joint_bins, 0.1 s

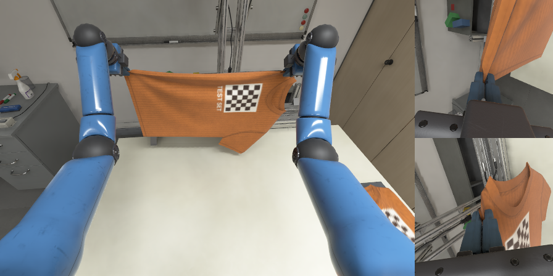R joints 9 66 69 6 -93 -97, 819 -311 543, 67 0 -74, -74 0 -67, 6. L joints 10 67 66 7 -91 -98, 828 319 543, 67 0 -74, -74 1 -67, 5. Torso joints 714. Base. Head 0 45. Camera 112 0 892, 71 0 -71, 0 -100 0

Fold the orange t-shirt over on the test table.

128 128 128 128 128 128 20 128 128 128 128 128 128 18 128 128 128 128 128 128
